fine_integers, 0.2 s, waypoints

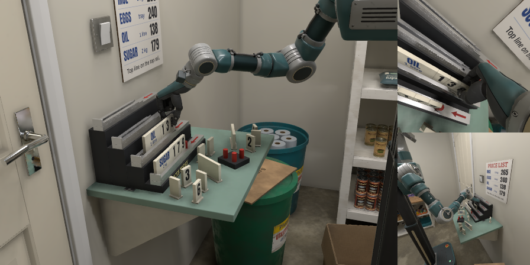R 564 -100 918, 3 -2 -100, 99 -12 4, 4, tips 15 33 124, 16 58 125, 6 45 63, -10 43 56, -22 42 50. Base. Camera 128 951 1331, 29 -88 -37, -95 -30 -4
56356,-10002,91831,23278,20584,226,403,1527,3251,12414,1646,5767,12524,647,4541,6321,-1043,4310,5551,-2212,4180,5046,0,0,0

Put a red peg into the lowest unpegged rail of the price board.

56367,-10023,92583,23273,20580,239,1422,1500,2609,12412,1541,6645,12523,647,4490,6633,-1042,4152,5958,-2164,3973,5401,1,-1,-4
